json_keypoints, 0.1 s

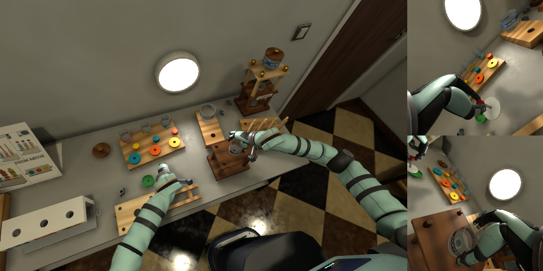R 556 -25 232, 0 0 -100, 94 34 0, 67, tips 12 0 105, 20 80 106, 6 79 105. L 552 299 162, 0 0 -100, -100 -9 0, 3, tips 13 -27 104, 13 -49 105, 5 -37 55. Base. Camera 279 295 965, 44 -24 -87, -36 -93 7
{"right": {"points": [556.7, -25.1, 351.7, 515.4, -40.2, 231.8, 597.3, -10.7, 231.5], "thumb": [12.5, 0.3, 104.8], "index": [20.2, 80.5, 105.8], "middle": [5.9, 79.4, 105.4]}, "left": {"points": [551.8, 299.0, 281.7, 540.5, 297.8, 161.7, 563.6, 299.8, 161.7], "thumb": [13.2, -27.0, 104.3], "index": [13.3, -48.9, 105.1], "middle": [5.4, -36.8, 54.6]}, "base": [0.0, 0.0, 0.000]}

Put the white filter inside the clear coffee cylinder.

{"right": {"points": [556.6, -25.2, 351.9, 513.3, -41.0, 232.0, 599.3, -10.0, 231.8], "thumb": [12.5, -2.8, 104.7], "index": [20.1, 81.0, 105.7], "middle": [5.8, 81.7, 105.3]}, "left": {"points": [551.8, 299.1, 281.6, 542.2, 298.1, 161.6, 562.1, 299.9, 161.7], "thumb": [13.9, -34.1, 102.4], "index": [14.3, -42.8, 103.0], "middle": [5.3, -36.7, 54.4]}, "base": [-0.1, 0.1, 0.000]}
